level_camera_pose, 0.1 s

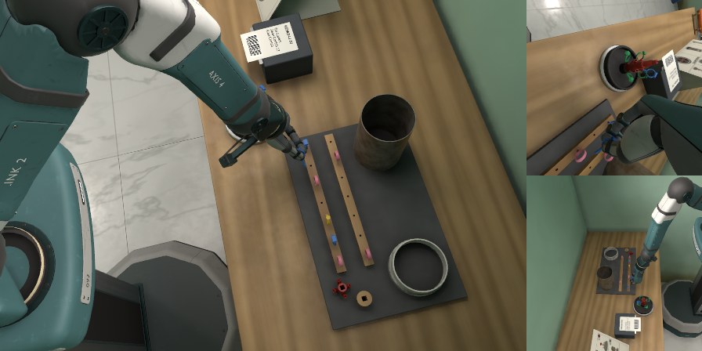R 0 846 369, 53 78 -34, -17 48 86, 0, tips 15 42 123, 23 52 125, 6 53 125. Base. Camera 945, -8 93 36, 100 8 0
R500711342553578466483548586000t500500500i500500500m500500500 B500500500

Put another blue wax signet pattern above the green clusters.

R497711345557576470470553579000t501505499i499495498m500496498
